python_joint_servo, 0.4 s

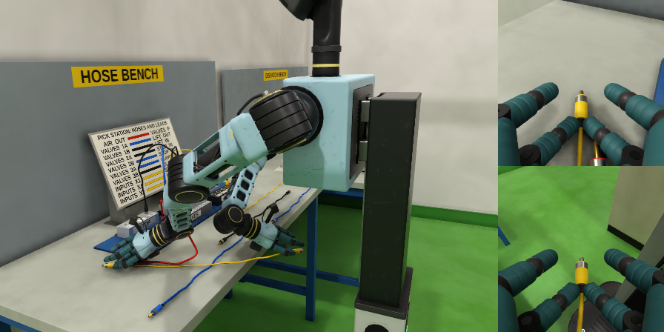R joints 63 3 -120 86 105 -102 -45, 165 -105 59, -61 -61 -50, -71 70 0, 40, tips 19 -28 131, 19 29 131, -19 10 132, -19 -9 132. L joints 62 -3 -124 43 18 -67 -143, 635 128 28, 79 43 -45, 48 -88 0, 40, tips 19 28 131, 19 -28 131, -19 -9 132, -19 10 132. Torso joints 834. Base. Camera -185 890 574, 43 -87 -25, -90 -43 -2
right.servo_j([1.091, 0.059, -2.089, 1.494, 1.837, -1.780, -0.793])
right.gripper.move(0.040)
right.move_thumb(0.019, -0.028, 0.131)
right.move_index(0.019, 0.029, 0.131)
right.move_middle(-0.019, 0.010, 0.132)
right.move_ring(-0.019, -0.009, 0.132)
left.servo_j([1.079, -0.048, -2.163, 0.747, 0.312, -1.168, -2.499])
left.gripper.move(0.040)
left.move_thumb(0.019, 0.028, 0.131)
left.move_index(0.019, -0.028, 0.131)
left.move_middle(-0.019, -0.009, 0.132)
left.move_ring(-0.019, 0.010, 0.132)
torso.move(0.834)
base.move(0.000, 0.000, 0.000)

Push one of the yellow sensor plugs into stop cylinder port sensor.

right.servo_j([1.137, 0.124, -2.080, 1.651, 1.769, -1.696, -0.724])
right.move_index(0.019, 0.028, 0.131)
right.move_middle(-0.019, -0.006, 0.124)
right.move_ring(-0.019, 0.007, 0.124)
left.servo_j([1.182, 0.121, -2.099, 1.020, 0.413, -1.218, -2.541])
left.gripper.move(0.041)
left.move_thumb(0.019, 0.029, 0.132)
left.move_middle(-0.019, 0.007, 0.124)
left.move_ring(-0.019, -0.007, 0.124)
